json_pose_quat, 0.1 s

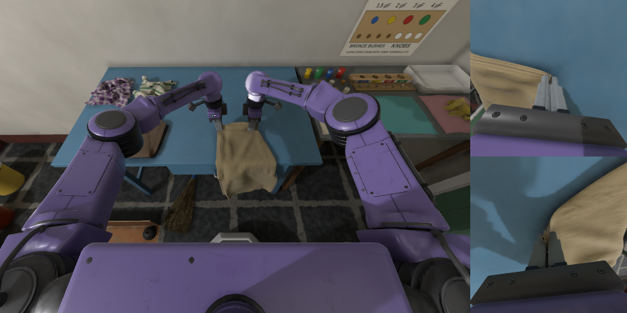R 613 -72 839, -9 5 -99, -100 0 9, 8. L 613 70 839, -9 -9 -99, 100 0 -9, 4. Base. Head 0 60. Camera 117 0 1434, 50 0 -87, 0 -100 0
{"right": {"position": [0.613, -0.072, 0.839], "rotation": [0.015, 0.706, -0.707, -0.049], "gripper": 0.008}, "left": {"position": [0.613, 0.070, 0.839], "rotation": [0.000, -0.704, -0.707, 0.062], "gripper": 0.004}, "base": [0.000, 0.000, 0.000], "head": [0.000, 1.047]}

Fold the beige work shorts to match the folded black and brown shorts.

{"right": {"position": [0.613, -0.073, 0.840], "rotation": [0.015, 0.705, -0.707, -0.048], "gripper": 0.004}, "left": {"position": [0.614, 0.070, 0.839], "rotation": [0.001, -0.705, -0.707, 0.062], "gripper": 0.001}}
